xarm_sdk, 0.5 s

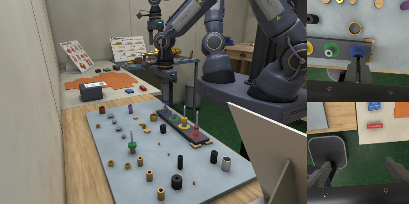R 276 -418 1086, 0 0 -100, 0 -100 0, 110. L 405 -74 901, 0 0 -100, 1 -100 0, 5. Base. Camera 756 577 1174, -39 -85 -37, -90 43 -3
right.set_servo_cartesian([275.6, -418.3, 1085.8, -179.9, 0.1, 0.0])
right.set_gripper_position(850)
left.set_servo_cartesian([405.1, -73.7, 900.7, 179.9, 0.0, 0.3])
left.set_gripper_position(37)
base.move(0.0, 0.0, 0.0)

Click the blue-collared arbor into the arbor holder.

right.set_servo_cartesian([275.1, -418.2, 1085.9, -179.9, 0.1, 0.0])
left.set_servo_cartesian([404.8, -73.3, 870.1, 179.8, 0.0, 0.3])
left.set_gripper_position(0)
base.move(0.1, -0.2, 0.0)
